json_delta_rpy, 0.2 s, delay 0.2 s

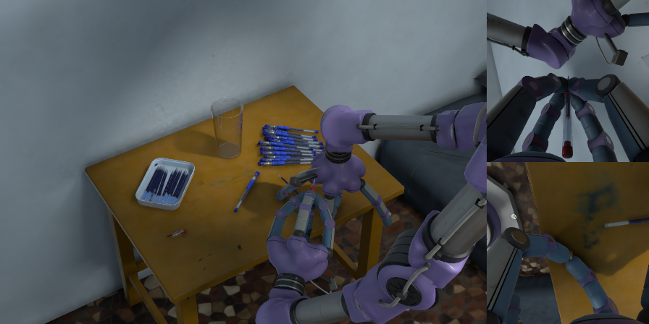R 504 -178 2, 1 0 -100, 21 -98 0, 2, tips 0 -11 162, 134 0 167, 0 10 162, -130 0 169. L 480 -6 198, 27 -92 30, 11 -28 -95, 4, tips 0 11 178, 11 0 179, 0 -12 178, -13 0 178. Camera -64 1067 1420, 40 -61 -68, -85 -53 -3

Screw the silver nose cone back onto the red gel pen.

{"right": {"position": {"x": 0.0, "y": -0.1, "z": 4.7}, "grip": 0.00, "index": {"index_x": -2.1, "index_y": 0.0, "index_z": 1.1}, "ring": {"ring_x": 2.7, "ring_y": 0.0, "ring_z": 1.7}}, "left": {"grip": 0.00, "ring": {"ring_x": 0.7, "ring_y": -0.4, "ring_z": -1.2}}}
